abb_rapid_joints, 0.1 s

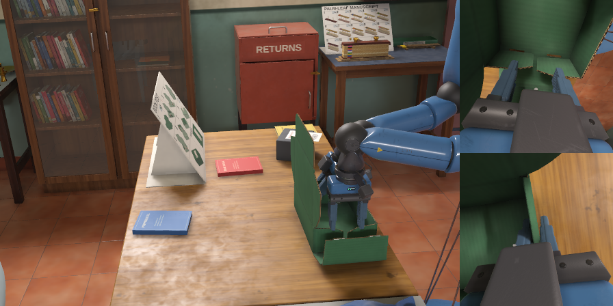R joints -19 -1 88 -17 -57 22, 527 -117 37, 55 -7 -83, 2 -100 9, 16. L joints -12 12 87 0 -99 -79, 501 123 83, 0 0 -100, -100 2 0, 59. Torso joints 757. Base. Camera 830 1241 788, -4 -91 -41, -100 6 -4
T_ROB_R: MoveAbsJ [-19.3,-0.9,87.7,-16.9,-57.5,22.1], vmax, fine, tool0;
T_ROB_R: g_MoveTo 15.7;
T_ROB_L: MoveAbsJ [-12.3,12.2,86.5,-0.2,-98.7,-79.1], vmax, fine, tool0;
T_ROB_L: g_MoveTo 59.3;
Set_torso [756.7];
Set_base [0.0,0.0,0.0];

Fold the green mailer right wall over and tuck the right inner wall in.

T_ROB_R: MoveAbsJ [-21.5,0.5,84.4,-22.7,-58.2,25.5], vmax, fine, tool0;
T_ROB_R: g_MoveTo 27.6;
T_ROB_L: MoveAbsJ [-12.3,12.3,85.3,0.0,-97.9,-79.1], vmax, fine, tool0;
T_ROB_L: g_MoveTo 59.7;
Set_base [0.2,0.1,0.0];
